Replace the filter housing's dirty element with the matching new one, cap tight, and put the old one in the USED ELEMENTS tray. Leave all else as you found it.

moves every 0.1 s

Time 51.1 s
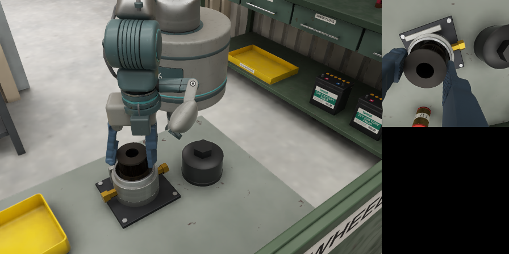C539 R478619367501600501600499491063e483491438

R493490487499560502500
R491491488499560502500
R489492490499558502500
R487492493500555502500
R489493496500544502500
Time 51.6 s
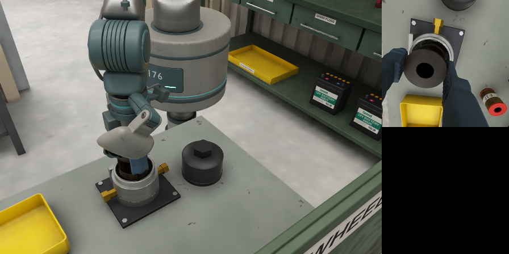C539 R473617361501600499541499409063e481494436

R492494498501530502500
R498495500500507501500
R503495502500484501500
R508494505500463500500
R511494508501450500500
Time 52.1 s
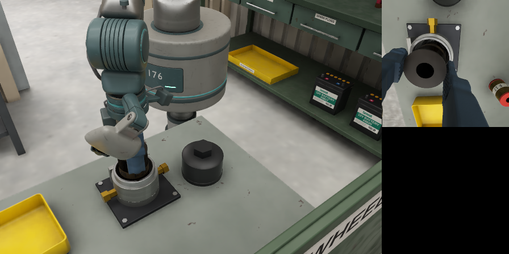C539 R473617361500600499533499406063e481493437

R511494511500442500500
R509494514500439501500
R506494516500438501500
R503494517501438501500
R501496518502440500500
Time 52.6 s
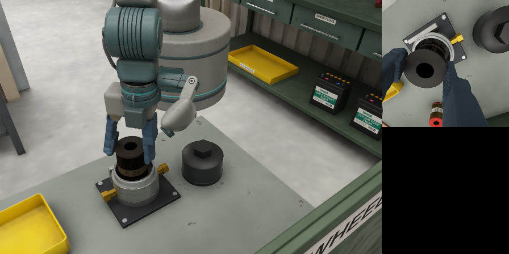C539 R478615367499600499600501492063e484489441

R498501518502441499500
R494500516501443499500
R491497514500446499500
R491491511500456499500
R493486507501469500500
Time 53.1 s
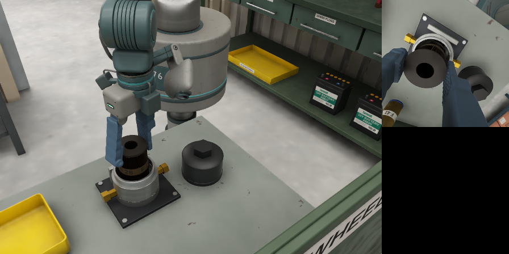C539 R475614374500600499562500578063e482485445

R497476504501483500500
R497469500
R486470493
R472479485
R460493477
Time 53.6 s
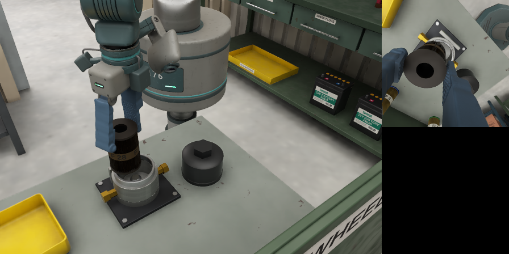C539 R469602372500600500550500587063e480482448

R454504473
R451509471
R451508471
R451508472
R451508472
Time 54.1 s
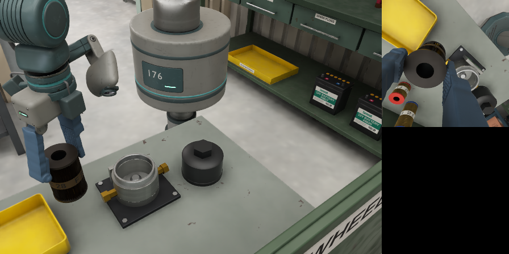C539 R446605358501600501550499587063e467496437

R452509471
R455511473
R466514480
R478515487
R491509495
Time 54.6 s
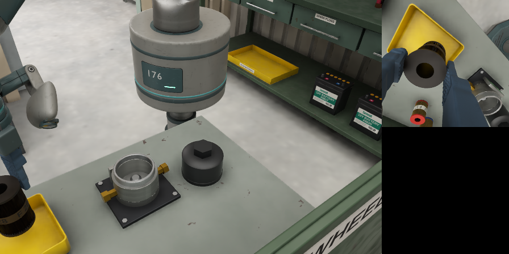C539 R423613344501600501550499587063e456516428

R498502499
hold
hold
hold
hold
R500511502499500500500
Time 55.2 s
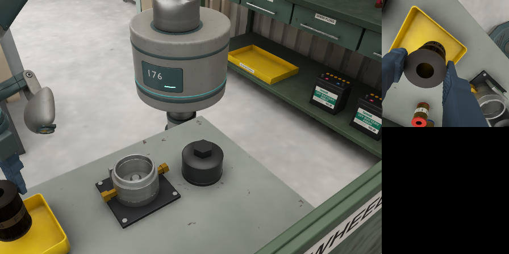C539 R423614344500600500550500587063e455517427

R500522503
R500526504
R500520503
R500515502
R500511502
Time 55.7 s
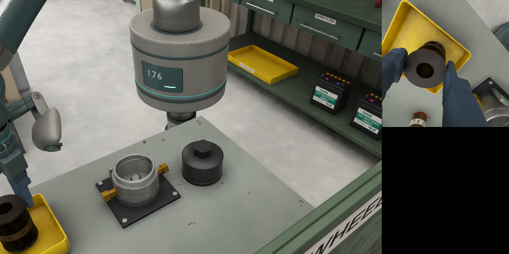C539 R422624344500600500550500587063e454521426

R500506501
hold
hold
R501504501500499500520
hold
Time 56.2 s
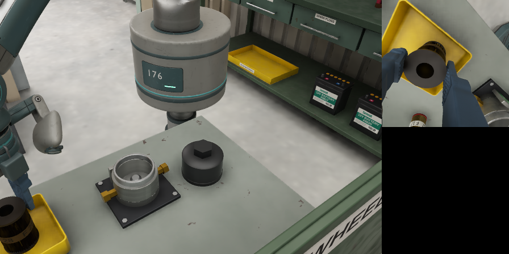C539 R422626344500600500550500587065e454522425

hold
hold
R501491503
R502483505
R505473505
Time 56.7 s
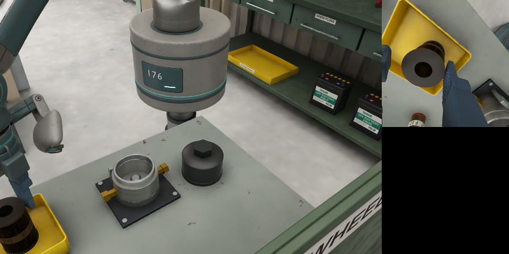C539 R422624345500600500549500587083e455520426

R509464505
R521466503
R538479502
R552492502
R556497501
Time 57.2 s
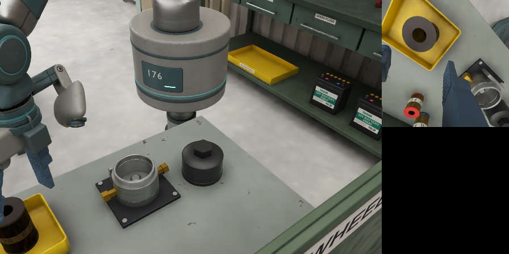C539 R437612346500600500549500587083e463508430

R555498501
R555498502
R555498502
R555497502
R554498502
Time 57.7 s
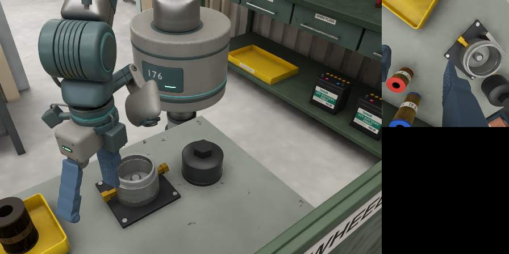C539 R466612346500600500549500587083e478503430

R554497501
R554498501
R554498501
R554498502
R554497502
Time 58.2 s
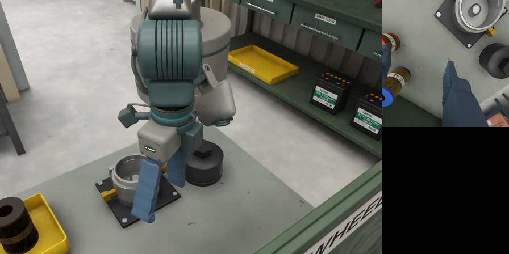C539 R492612346500600500549500587083e492501430

R554497502500500500497
R554498502
R554498501500500499497
R553497501
R553497502
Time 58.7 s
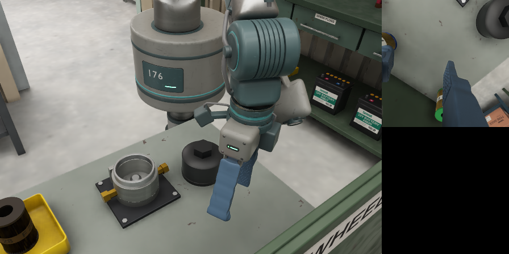C539 R524611346500600500549500587080e507504430

R554498502
R554498501
R554498501
R553498502500500500500
R552499502
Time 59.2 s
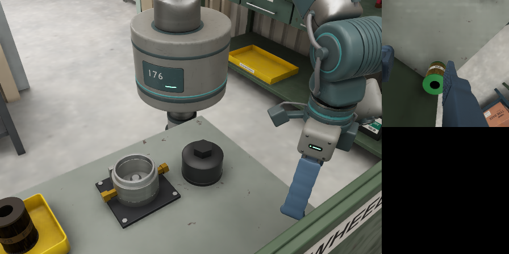C539 R553610346500600500549500587080e521512429

R544503501
R531509501
R517509502
R506504502
hold
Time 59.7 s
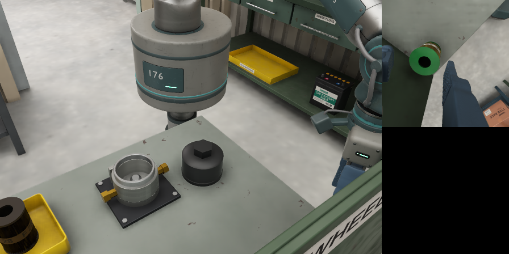C539 R567614346500600500550500587080e529520429

hold
hold
hold
R502509497
R505518494
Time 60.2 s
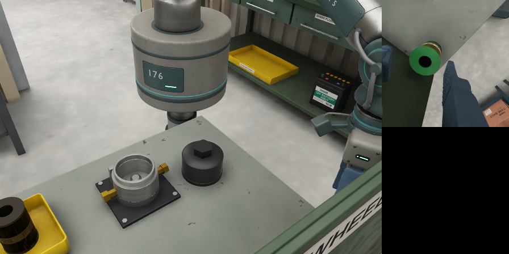C539 R568616345500600500549500587080e529522428

R504524494
R501521497499500500492
R498518499
R497513499
R497508499
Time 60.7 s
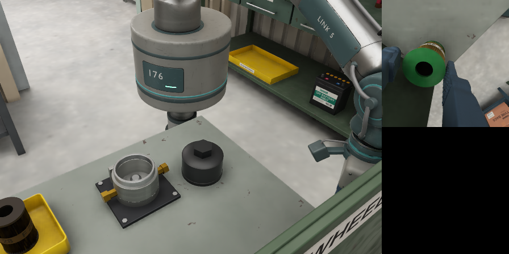C539 R568627343500600500549500587072e530531425

hold
hold
R500497502500500500460
R500498502500500500460
R500499502500500500490
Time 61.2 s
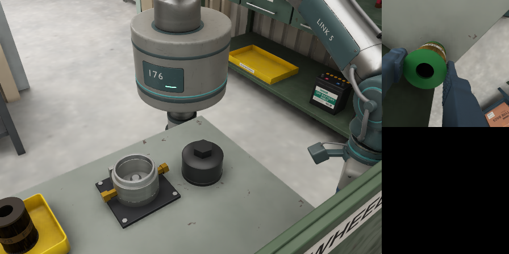C539 R568627342500600500550500587063e530532425

R499498502500500500490
R499498502500500500490
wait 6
R499498502
hold
hold
R499498502
hold
R499496502
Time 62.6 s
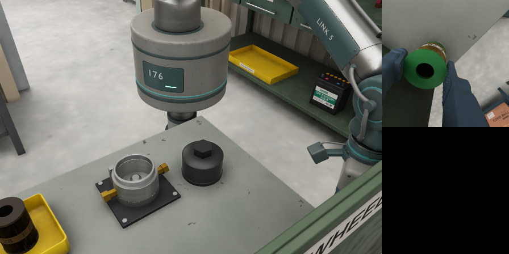C539 R568627343500600500550500587063e530532425

R499485502
R497473503
R485469507
R471473512
R459480515
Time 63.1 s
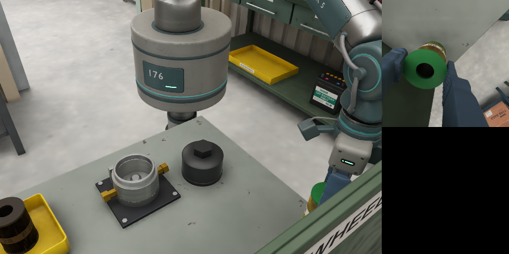C539 R563617345500600500549500587063e527520428

R452487517
R449491519
R449490519
R449490519
R450490519
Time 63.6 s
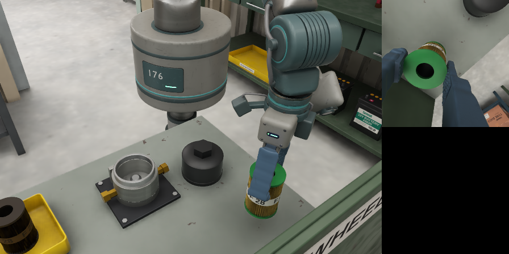C539 R534611354500600500549500587063e513501434

R450490519
R450490518
R449491518500500500500
R449491518
R450490519
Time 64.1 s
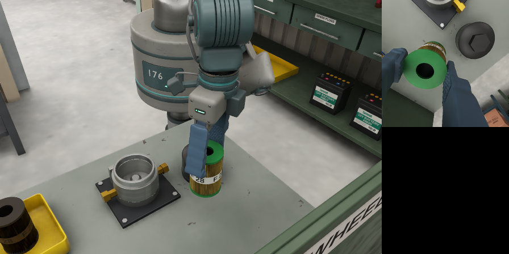C539 R508607363501600499549500587063e499489441

R450490518
R450490518
R450491518
R450491518
R453492517
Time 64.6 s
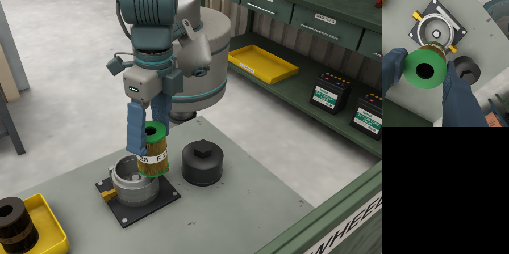C539 R482603372500600499549500587063e487482448

R465500513
R479508509
R491509504
hold
hold
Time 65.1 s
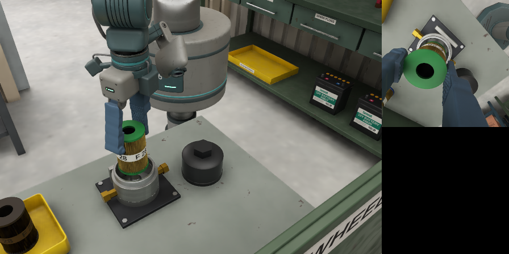C539 R474606375500600500549500587063e482481449

hold
R500498502
hold
R500504501
R500515500
R500523500
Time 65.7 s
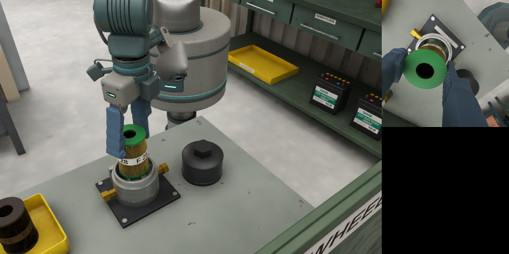C539 R474610375500600500549500587063e482482447

R500523501
R500518502
R500513502
R500511501
R500511501
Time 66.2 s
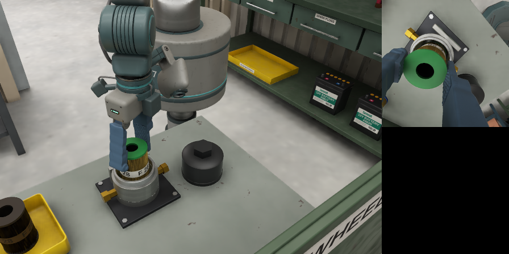C539 R474617375499600499550501587063e482486443

R500515501501500499500
R500518501503500498500
R500520502
R500520502504500498500
R500518503503500498500
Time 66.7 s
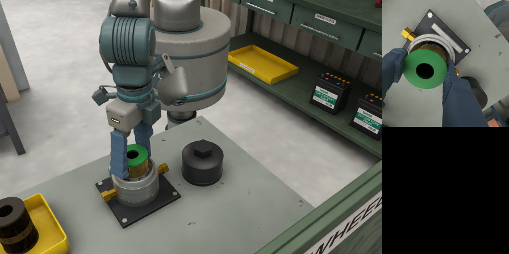C539 R474621375500600500550500587063e481489440

hold
hold
R500510502502500499500
R500504502500500500500
R500500502
R500497502
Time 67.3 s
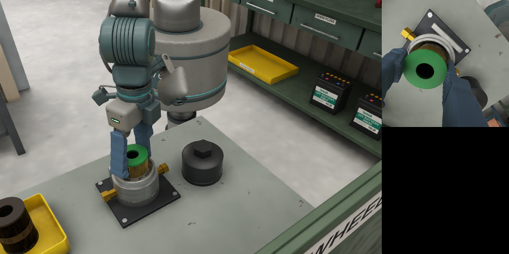C539 R474621375500600500550500587063e481489441

hold
hold
R500498502
R500500502500500500520
hold
hold
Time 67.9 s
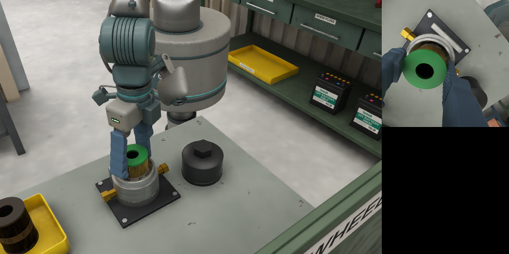C539 R474622375500600500550500587073e481489441

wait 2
R499499501
R499497501
R500490503
R502481506
R506472508500499500500
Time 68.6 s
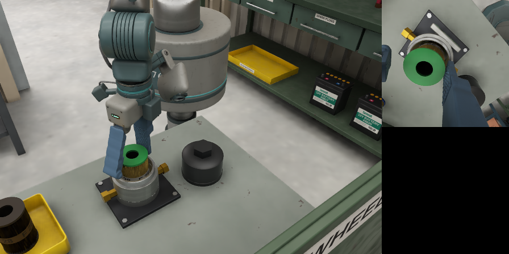C539 R474620375500600500550500587083e482486443

R511469509500495500495
R518479511500484500500
R525493514500473500491
R530503516500468500500
R533505517500467499496
